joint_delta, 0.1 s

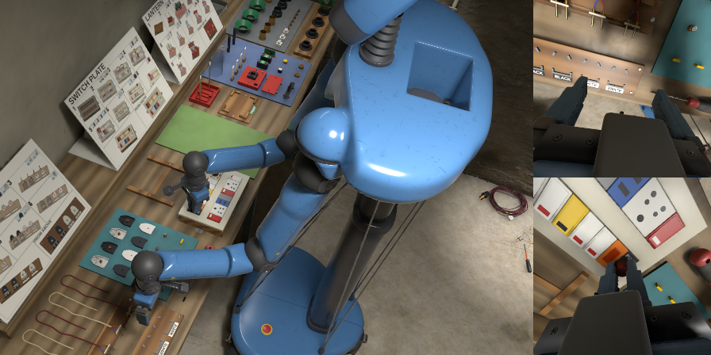R joints -40 16 86 0 -102 166, 428 76 72, 0 1 -100, -81 59 0, 16. L joints 37 10 104 0 -114 -36, 405 456 127, 0 0 -100, 0 -100 0, 94. Torso joints 762. Base. Camera 84 985 1508, 9 -61 -79, -95 -28 11

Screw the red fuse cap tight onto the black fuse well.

R501500500501501501515 B500500500
